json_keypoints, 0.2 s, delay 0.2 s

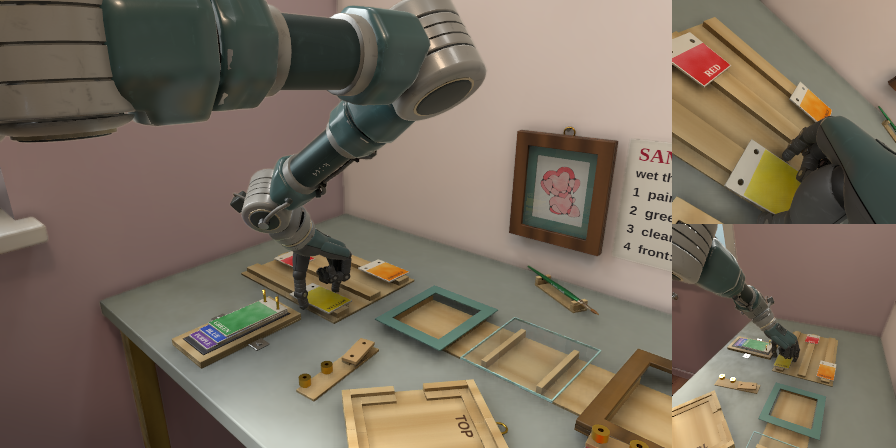R 486 -390 24, 0 1 -100, 56 -83 -1, 39, tips 15 10 125, 15 84 126, 6 44 74, -10 41 66, -21 39 59. Base. Camera -308 -279 449, 92 -17 -35, -19 -98 -4
{"arm": {"points": [486.5, -390.7, 144.1, 469.9, -365.3, 24.3, 503.1, -414.0, 23.9], "thumb": [14.7, 9.6, 124.8], "index": [14.7, 83.5, 125.8], "middle": [6.1, 43.6, 74.3], "ring": [-9.6, 40.6, 66.1], "little": [-21.5, 39.2, 59.1]}, "base": [0.0, 0.0, 0.000]}

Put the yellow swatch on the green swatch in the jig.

{"arm": {"points": [485.8, -391.1, 141.3, 470.5, -367.5, 21.5, 501.1, -412.4, 21.1], "thumb": [14.7, 12.6, 124.8], "index": [14.8, 79.5, 125.8], "middle": [6.1, 43.6, 74.4], "ring": [-9.6, 40.6, 66.2], "little": [-21.3, 39.2, 59.1]}, "base": [-0.1, 0.0, 0.000]}
